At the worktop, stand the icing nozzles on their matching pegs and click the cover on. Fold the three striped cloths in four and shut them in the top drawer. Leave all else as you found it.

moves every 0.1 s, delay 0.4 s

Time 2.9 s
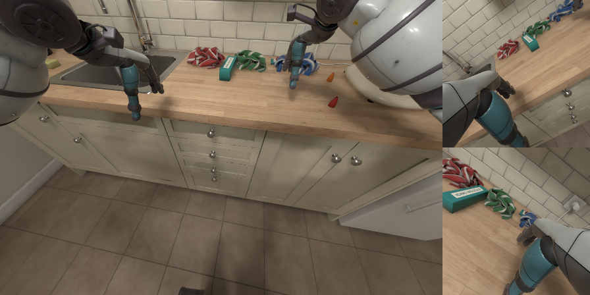C549 R567557394500600500518500598119t521486652i530630654m506630655e633549289 L446559355500600499482499402119t522514652i530370654m506370654e346556291 E509550

hold
E494490
E478464
E458431
E441402
E434390
E439398
E456426
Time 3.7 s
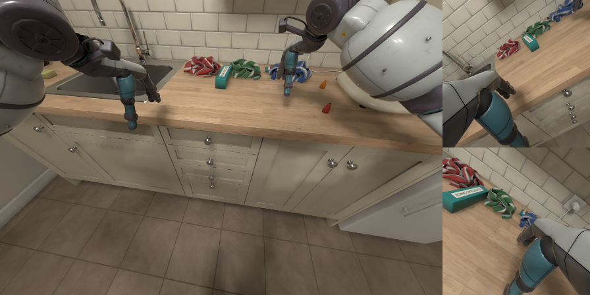C542 R556559396500600500511500599119t521486652i530630654m506630655e629551297 L438560349500600499489499401119t522514652i530370654m506370654e342558278 E505543

hold
hold
hold
hold
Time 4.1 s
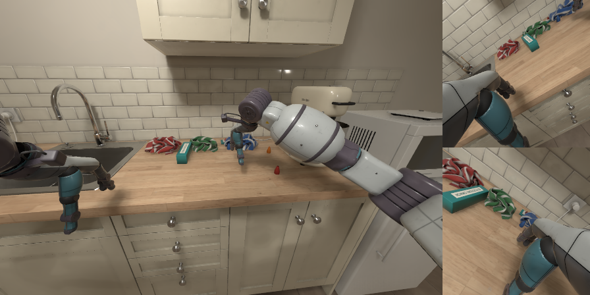C518 R511567401500600500485500599119t521486652i530630654m506630655e608559324 L410569324500600499515499401119t522514652i530370654m506370654e336566231 E490518

hold
hold
hold
hold
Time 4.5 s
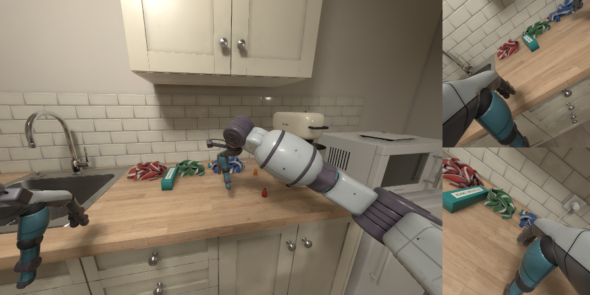C514 R505568401500600500481500598119t521486652i530630654m506630655e604560327 L407570320500600499519499402119t522514652i530370654m506370654e336567224 E488515

R500501500 L500501500
Re501498498 Le500497497
Re501496497 Le500494495
Re501494497 Le500492494
Re502495497 Le500492493
R500502500e502493496 Le500490492
Re502492496 Le500489492
Re502491495 L500501500e500488491
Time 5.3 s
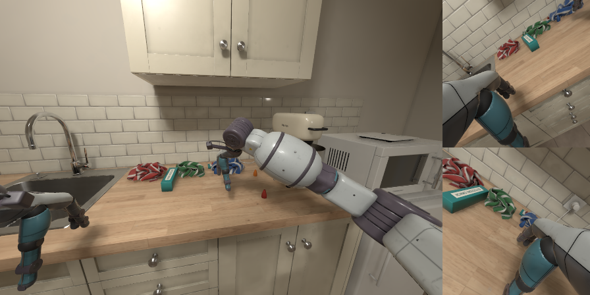C514 R505570402500600501481500598119t521486652i530630654m506630655e604561327 L406572321500600499519499402119t522514652i530370654m506370654e336568223 E488515

Re502491495 Le500487490
Re502489494 Le500485490
Re503489494 Le500484490
R500501500e503488494 Le500484490
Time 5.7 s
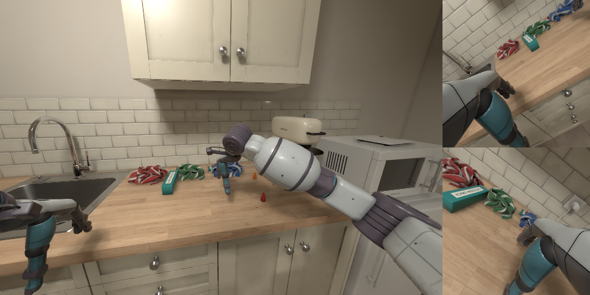C514 R504576403501600500481500598119t521486652i530630654m506630655e605563327 L406578322500600499519499402119t522514652i530370654m506370654e336569222 E488515

Re502488494 Le501485491
Re502488494 Le501484491
Re502487494 L500501500e501483491
Re502487494 Le501483491
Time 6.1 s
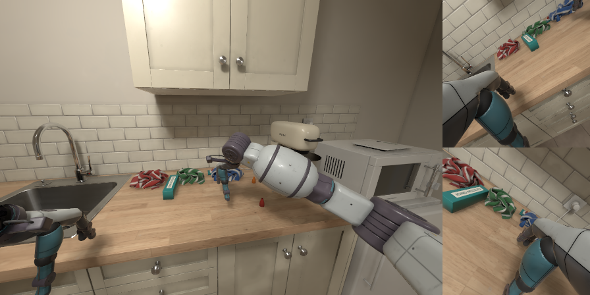C514 R504584405500600501481500598119t521486652i530630654m506630655e605566327 L406586324500600499519499402119t522514652i530370654m506370654e336571220 E488515

Re502487494 Le501483492
Re502487494 Le501483492
Re501486494 Le501483492
Re501485494 Le502483493
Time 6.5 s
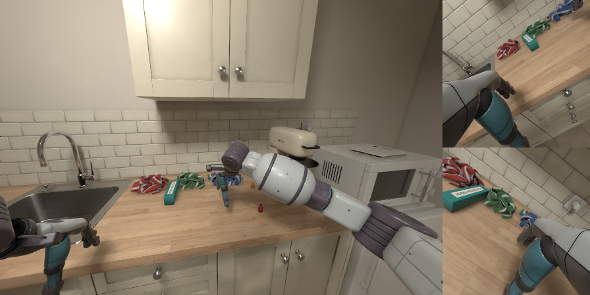C514 R504593407501600500481500598119t521486652i530630654m506630655e606571327 L405595326500600499519499402119t522514652i530370654m506370654e336574219 E488515

Re501486494 Le502483493
Re500486494 Le502483493
Re500485493 Le502483493
Re500484493 L500499500e503482494
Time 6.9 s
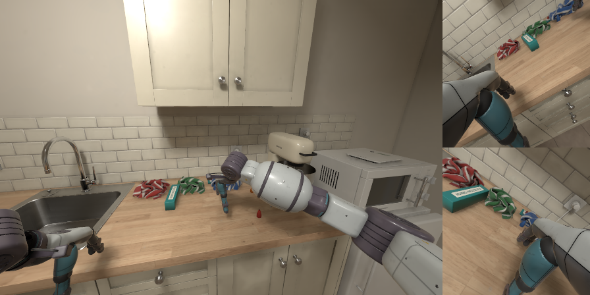C514 R503603409501600500481500598119t521486652i530630654m506630655e606574326 L405605329500600499519499402119t522514652i530370654m506370654e336576217 E488515

R500500500e500486494 Le502485495
R500500499e500489495 Le502488496
R500499499e500492496 L500500500e502491497
Re499492497 Le501492497
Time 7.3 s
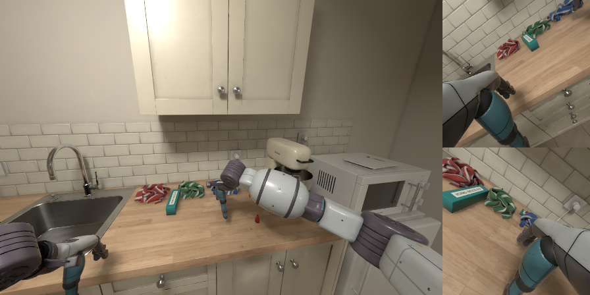C514 R503612412501600500481500598119t521486652i530630654m506630655e605578327 L404614332500600499519499402119t522514652i530370654m506370654e336579218 E488515

L500498500
R500499500e500496499 Le501497499
hold
R500497501
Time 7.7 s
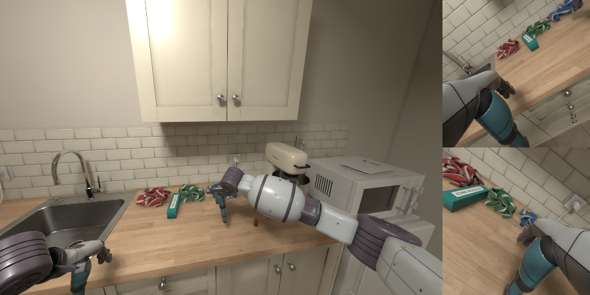C514 R502620415501600500481500598119t521486652i530630654m506630655e604580328 L404622335500600499519499402119t522514652i530370654m506370654e336581219 E488515

hold
hold
hold
hold
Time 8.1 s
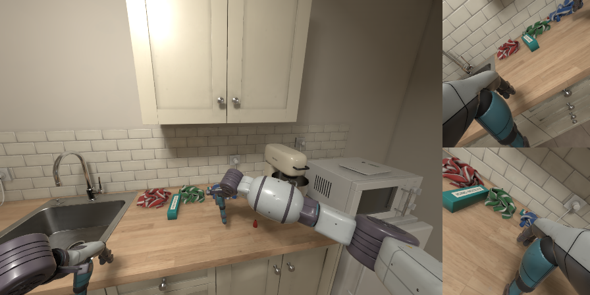C514 R502622416501600500481500598119t521486652i530630654m506630655e604581329 L403624336500600499519499402119t522514652i530370654m506370654e336582220 E488515

R500499499 L500500500
B501500500
R500499498 B502500500
R501500497 B504500500
R501500496 B505500500
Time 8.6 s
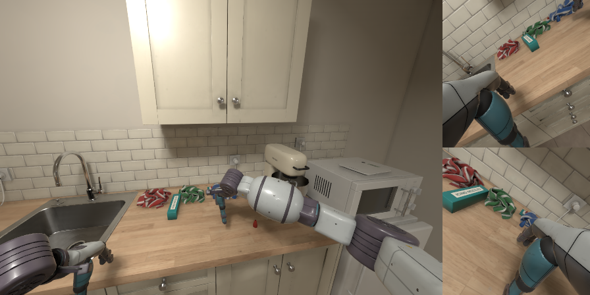C514 R502622416501600500481500598119t521486652i530630654m506630655e604581328 L404624336500600499519499402119t522514652i530370654m506370654e336582220 E488515

R501500496 B505500500
R501499495 B506500500
R502499493 B507500500
R502499492 B508500500
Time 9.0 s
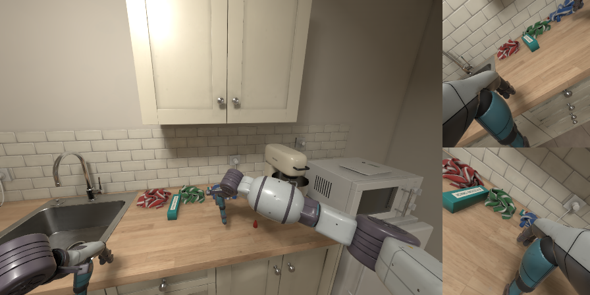C514 R502622415500600501481500598119t521486652i530630654m506630655e605581329 L404624336500600499519499402119t522514652i530370654m506370654e336582220 E488515

R502501492 B508500500
R502500491 B509500500
R502500490 B510500500
R502499489 B511500500
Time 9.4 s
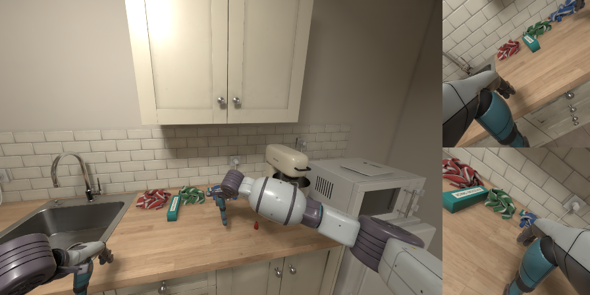C514 R503622413501600501481499598119t521486652i530630654m506630655e606581328 L404624336500600499519499402119t522514652i530370654m506370654e336582221 E488515

R502500489 B512500500
R503500489 B513500500
R503500488 B513500500
R503500487 B514500500
